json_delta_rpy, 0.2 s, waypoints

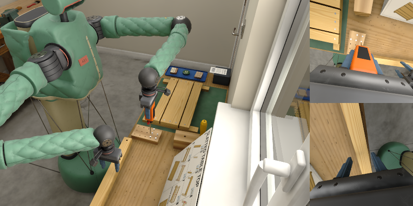R 503 -482 80, 0 0 -100, -100 -5 0, 57. L 598 -212 205, 2 0 -100, 0 -100 0, 42. Base. Camera 904 -1049 1009, -24 73 -64, 95 32 0

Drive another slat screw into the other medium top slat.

{"right": {"position": {"x": -0.3, "y": -0.3, "z": -0.3}, "rotation": {"roll": 0.0, "pitch": 0.1, "yaw": 0.0}}, "left": {"position": {"x": -0.1, "y": 0.3, "z": 0.9}, "rotation": {"roll": 0.1, "pitch": 0.1, "yaw": 0.2}, "grip": 0.29}}
